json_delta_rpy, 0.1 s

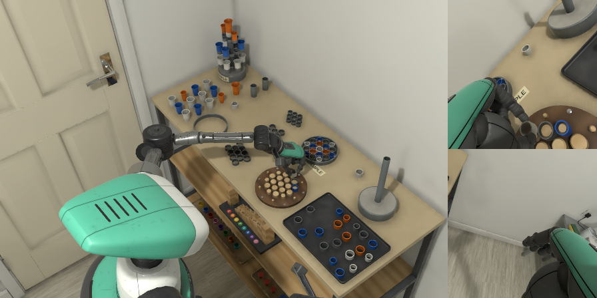R 454 -229 262, 0 0 -100, 100 0 0, 96, tips 15 -12 123, 21 106 124, 4 106 125, -13 107 122, -28 104 102. L 564 432 65, 4 -1 -100, -99 -9 -4, 9, tips 15 -29 124, 15 -60 126, 7 -45 64, -10 -42 58, -22 -41 53. Base. Camera 154 -680 1395, 11 69 -71, 97 -23 -8

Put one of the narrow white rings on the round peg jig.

{"left": {"position": {"x": -0.5, "y": 2.7, "z": -1.8}, "grip": 0.00}}
